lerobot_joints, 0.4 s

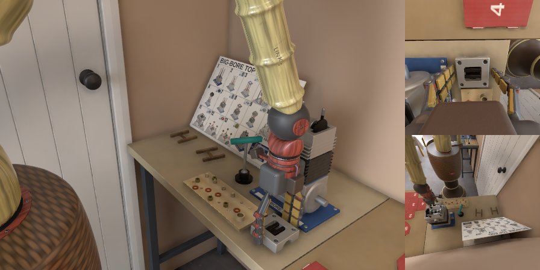R joints 29 43 19 96 1 22 76, 529 -274 24, 1 0 -100, -96 27 -1, 97. Torso joints 265. Base. Camera -58 -507 562, 71 54 -44, 61 -79 0
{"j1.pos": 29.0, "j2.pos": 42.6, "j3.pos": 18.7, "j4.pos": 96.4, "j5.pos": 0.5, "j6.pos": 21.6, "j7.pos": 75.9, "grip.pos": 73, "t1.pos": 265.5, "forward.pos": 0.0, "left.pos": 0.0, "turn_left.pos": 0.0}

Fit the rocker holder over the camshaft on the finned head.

{"j1.pos": 29.0, "j2.pos": 42.6, "j3.pos": 18.7, "j4.pos": 96.4, "j5.pos": 0.5, "j6.pos": 21.6, "j7.pos": 75.9, "grip.pos": 53, "t1.pos": 265.5, "forward.pos": 0.0, "left.pos": 0.0, "turn_left.pos": 0.0}
